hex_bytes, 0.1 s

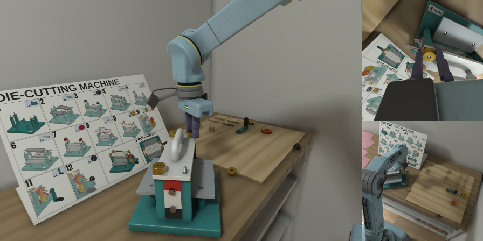R 18 194 502, 1 100 -1, 43 -1 -90, 23. Base. Camera 336, -1 32 95, 100 3 0

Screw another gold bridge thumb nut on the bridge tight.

8008008007FD7FF809C45800800800
